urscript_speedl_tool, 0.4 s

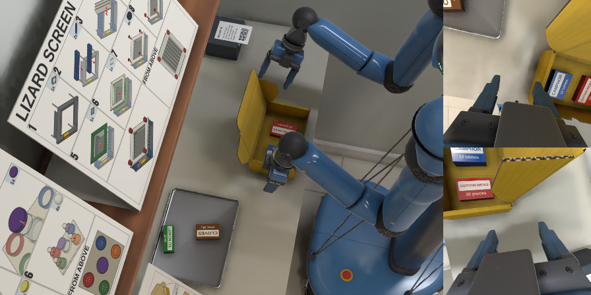R 115 1527 1037, -38 86 -35, -92 -31 25, 76. L 94 1531 699, -20 98 5, 20 -1 98, 61. Base. Camera 2506, -3 89 46, 100 3 0

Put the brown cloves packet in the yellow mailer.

speedl(in_tool([0.000, 0.000, 0.000, 0.00, 0.00, 0.00]), a=5) # right
rq_move(48) # right
speedl(in_tool([0.125, -0.190, 0.037, 0.04, -0.12, -0.25]), a=5) # left
rq_move(99) # left
set_base([0.000, 0.000, 0.000])
